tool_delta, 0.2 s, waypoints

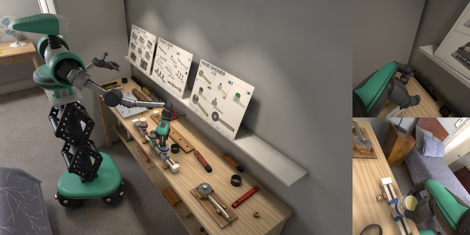R -60 953 1089, 0 100 -1, -35 -1 -94, 35, tips 13 23 124, 24 71 125, 7 74 126, -10 43 56, -22 42 51. L -518 883 2009, 75 64 17, 21 1 -98, 52, tips 15 -13 124, 24 -81 125, 6 -80 125, -10 -41 66, -21 -39 60. Base. Camera 1096, 0 58 82, 100 -1 0

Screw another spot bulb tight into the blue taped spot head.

R500498496500500494488t500499500i500501501m501501500r500499500l500500500 L500500500t500500500i500499500m500499500r500500500l500500500 B500500500
